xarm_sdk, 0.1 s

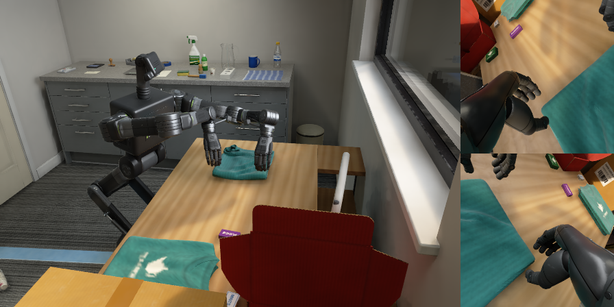R 417 55 86, -8 8 -99, 73 -68 -12, 43, tips 15 18 124, 21 76 125, 4 76 125, -12 77 122, -28 79 109. L 624 118 84, -2 11 -99, -20 97 11, 43, tips 14 -18 124, 21 -76 125, 4 -76 125, -12 -77 122, -27 -79 109. Base. Camera 1298 -1179 879, -49 75 -45, 85 53 -4
right.set_servo_cartesian([416.6, 55.2, 86.3, -173.3, -0.2, 47.0])
right.set_gripper_position(382)
right.move_thumb(14.8, 17.8, 124.2)
right.move_index(20.8, 75.9, 125.4)
right.move_middle(4.3, 76.0, 125.2)
right.move_ring(-12.2, 76.7, 121.7)
right.move_little(-27.6, 79.0, 109.2)
left.set_servo_cartesian([624.4, 118.0, 83.6, 173.5, 0.1, -168.3])
left.set_gripper_position(383)
left.move_thumb(14.5, -17.8, 124.3)
left.move_index(20.8, -76.1, 124.8)
left.move_middle(4.1, -76.0, 125.0)
left.move_ring(-12.4, -77.3, 121.5)
left.move_little(-27.4, -78.7, 109.5)
base.move(0.0, 0.0, 0.0)

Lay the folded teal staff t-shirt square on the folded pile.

right.set_servo_cartesian([420.5, 48.8, 80.2, -172.6, -0.1, 40.5])
right.move_thumb(14.9, 17.5, 124.2)
right.move_index(20.8, 76.1, 125.4)
right.move_middle(4.3, 75.9, 124.8)
right.move_ring(-12.2, 76.5, 121.6)
right.move_little(-27.5, 78.8, 109.2)
left.set_servo_cartesian([622.8, 116.7, 78.2, 173.2, 0.1, -168.0])
left.move_thumb(14.6, -17.5, 124.4)
left.move_index(20.8, -76.2, 124.8)
left.move_middle(4.1, -76.1, 125.0)
left.move_ring(-12.4, -77.1, 121.5)
left.move_little(-27.4, -78.6, 109.5)
